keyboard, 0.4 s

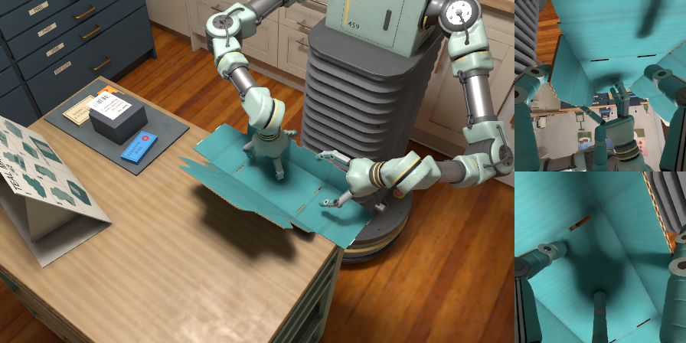R 31 1004 879, 7 97 25, 98 -3 -19, 121, tips 0 -54 147, 87 50 137, -45 25 145. L 182 960 769, -59 67 46, -35 30 -89, 116, tips 0 66 147, 58 -33 147, -57 -33 147. Base. Camera 1031, -1 77 64, 100 1 0

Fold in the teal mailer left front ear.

R> z6 L> a31 f1 s26 i1
